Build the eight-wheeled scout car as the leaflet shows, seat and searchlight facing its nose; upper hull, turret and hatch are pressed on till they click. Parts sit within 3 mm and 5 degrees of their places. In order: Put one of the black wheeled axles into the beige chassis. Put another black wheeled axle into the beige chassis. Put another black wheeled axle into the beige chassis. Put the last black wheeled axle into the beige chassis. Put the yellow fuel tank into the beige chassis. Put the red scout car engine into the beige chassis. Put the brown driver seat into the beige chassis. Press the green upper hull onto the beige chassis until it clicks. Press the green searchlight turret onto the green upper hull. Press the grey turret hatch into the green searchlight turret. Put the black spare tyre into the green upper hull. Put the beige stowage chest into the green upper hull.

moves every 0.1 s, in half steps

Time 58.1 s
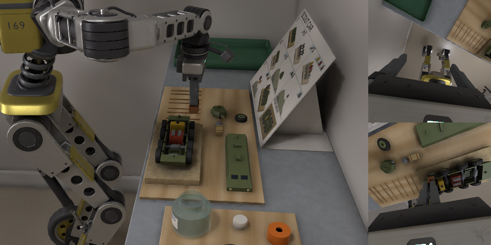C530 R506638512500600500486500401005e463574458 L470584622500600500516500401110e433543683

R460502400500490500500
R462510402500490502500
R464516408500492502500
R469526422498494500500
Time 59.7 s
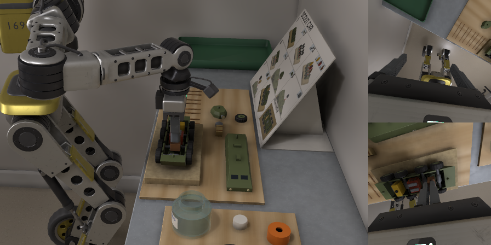C530 R495648484500600500494500400005e435588446 L470584622500600500516500401110e434543682

R498514500
R500516500
R500514500
R500508500
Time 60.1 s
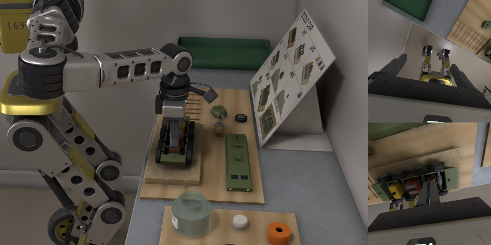C530 R495651484500600501494501400005e435588446 L470584622500600500516500401110e434543682

R500504500
hold
hold
hold
R500500500500500500510
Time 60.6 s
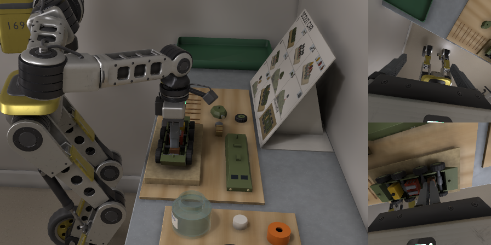C530 R495651484500600501494501400005e435588446 L470584622500600500516500401110e434543683

R500500500500500500508
hold
hold
hold
hold
